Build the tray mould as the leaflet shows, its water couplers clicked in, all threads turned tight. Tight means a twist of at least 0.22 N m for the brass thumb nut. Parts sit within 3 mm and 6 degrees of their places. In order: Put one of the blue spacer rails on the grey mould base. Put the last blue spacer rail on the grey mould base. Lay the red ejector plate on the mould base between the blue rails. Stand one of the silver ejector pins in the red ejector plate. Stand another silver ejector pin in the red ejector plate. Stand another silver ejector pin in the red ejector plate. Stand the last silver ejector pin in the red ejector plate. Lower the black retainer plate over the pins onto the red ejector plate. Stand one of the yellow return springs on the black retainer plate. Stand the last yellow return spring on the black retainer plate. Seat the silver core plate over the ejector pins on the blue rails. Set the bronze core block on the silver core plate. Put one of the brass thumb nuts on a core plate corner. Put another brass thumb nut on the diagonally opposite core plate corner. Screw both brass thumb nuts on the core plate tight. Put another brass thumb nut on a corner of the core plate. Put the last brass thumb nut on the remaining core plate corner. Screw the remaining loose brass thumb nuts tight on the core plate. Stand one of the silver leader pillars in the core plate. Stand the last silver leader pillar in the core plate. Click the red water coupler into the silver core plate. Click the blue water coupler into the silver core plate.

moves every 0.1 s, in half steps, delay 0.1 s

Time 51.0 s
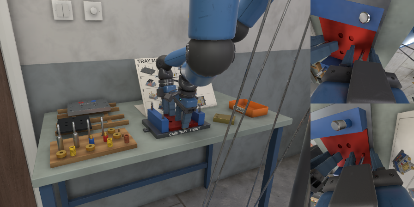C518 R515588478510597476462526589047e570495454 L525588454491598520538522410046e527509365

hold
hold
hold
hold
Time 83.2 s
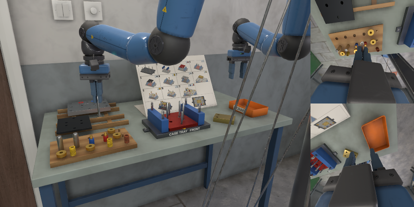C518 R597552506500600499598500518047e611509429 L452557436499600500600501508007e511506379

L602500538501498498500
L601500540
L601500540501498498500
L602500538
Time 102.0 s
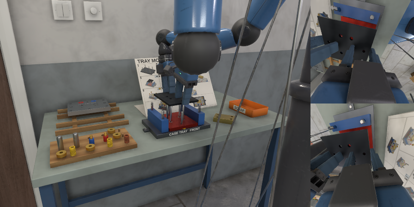C518 R514561477508598480461522589048e579498450 L524563453491598519539521410048e519507363

R510516489491500496500 L497504516502500501500
R513530491487500494500 L498516517498502499500
R512532490 L498516517
R510526489492500494500 L497514516
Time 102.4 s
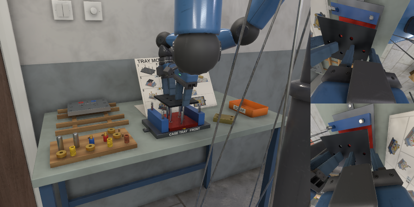C518 R514564477509597477462525589048e578498452 L525565454492598516539518410048e519508365

R509524486 L496514513
R509526486 L497516512
R509526486 L497518512
R509526486 L496518513
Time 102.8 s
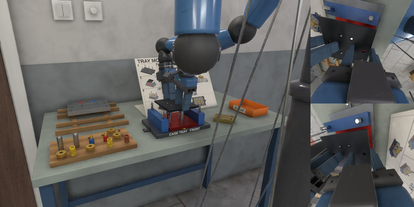C518 R514570478510596476462526589048e576496453 L525570454493598516538518409047e520508365

R508532488 L496524513
R508540488 L496530513
R509548486 L496538513
R509552486 L496542513
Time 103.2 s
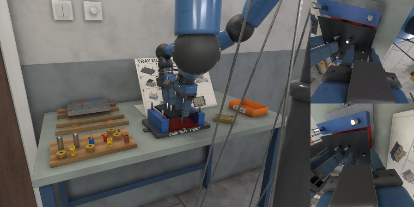C518 R514576478510596476462526589048e574495454 L525577454493598516538518409047e520508366

R509544486 L496536513
R509532486 L496524513
R509518486 L496508513
L497498514
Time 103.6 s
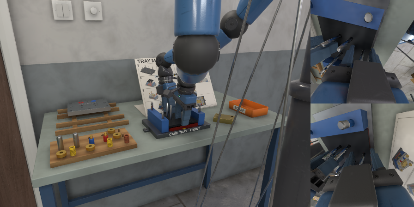C518 R514585478510596475462527589048e570491457 L525586454493598516538518409047e520508367

hold
L496494513504500500500
R509506486495500497500
hold
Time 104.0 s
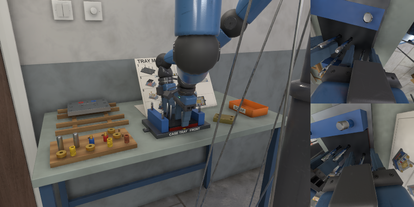C518 R514586478510596476462526589048e569491457 L525586454493598516539518409047e520508368

hold
R508506493 L500494509
R505506498 L502494505505500503500
R504504502 L503494499
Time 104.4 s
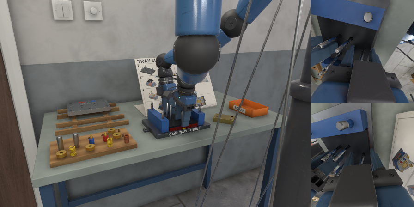C518 R514586478510596476462526589047e569491457 L525586454493598516539518409047e520508367

R500500504 L503496495
R499498506
L502500496
hold
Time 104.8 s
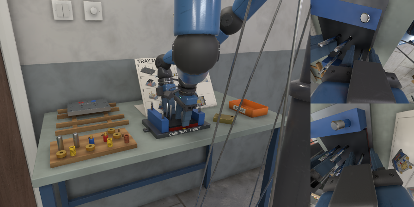C518 R514586479511596474462529588047e567488459 L525586453492598518538520410046e519508366

hold
R498470499 L500466500
R500438500 L498434499
R504416500500502500500 L499424497
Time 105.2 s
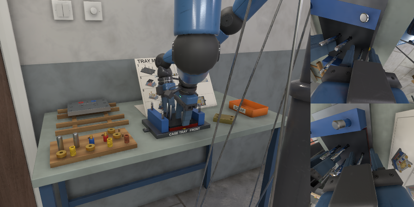C518 R514584479511596473462529588047e568490458 L525583453492598518538520410046e519508365

R511406501502506501500 L494430495500502500500
R526414506502516501500 L473442482498508499500
R541432511504526500500 L447456468494514499490
R551452514504532500500 L425470457492522498500
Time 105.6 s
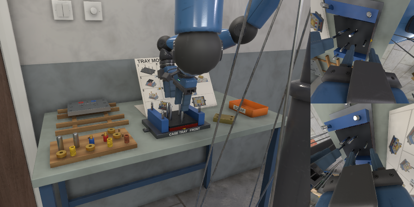C518 R517565479509596474468527591047e579498453 L523568451493598518536519409046e520507361

R555466515504534500500 L413484451492526498500
R555478515504534500500 L408492447492526498500
R555486515506534501500 L406498446493526501500
R557490516507536499500 L405500445491528500500
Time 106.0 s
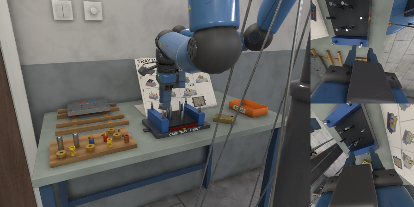C518 R528557483502597477491523597047e591503449 L505563441498599513519513403036e528506356

R557492516505536498500 L405502445491528500500
R555496515505534498500 L405502445490526502500
R555498515507534499500 L403504444490526502500
R555496515508534497500 L403508444490528502500
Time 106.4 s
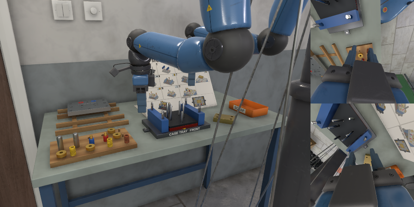C518 R542555487496598483521518596047e604507442 L482563427501600507496507400036e535507366

R555494515506534496500 L406516446491526505500
R555496515506534496500 L418530454492522503500
R557496516506534496500 L433544463492518503500
R557496516504534495500 L459548478495512502500
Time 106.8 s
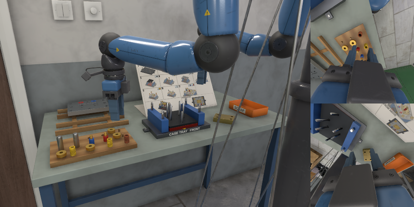C518 R553554490494599488543513590047e609508438 L465567418501600502480502402036e531508373

R557496516504534495500 L484544492
R558496517504534495500 L496528498
R559496515504534495500
R557496515504536495500
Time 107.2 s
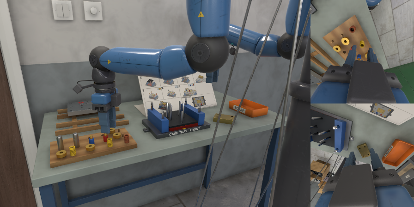C518 R567553494495600493567508573047e615509432 L459576415501600500475500403036e528509376

R557496515505536494500
R557494516505534494500
R557496515505532494500
R551496514503530495500
